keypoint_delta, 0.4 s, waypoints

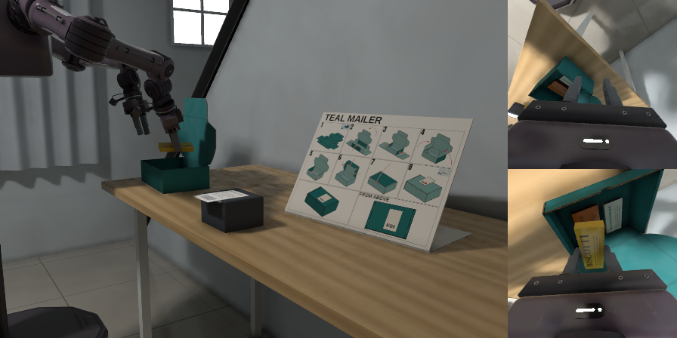R -257 179 1523, 17 91 39, -33 -31 89, 41. L -424 159 1780, 27 95 -15, 29 7 96, 41. Base. Camera 329, 0 17 99, 100 0 0

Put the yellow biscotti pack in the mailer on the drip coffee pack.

R493531568538489452525527443 L499501503501500499501500499 B501499500
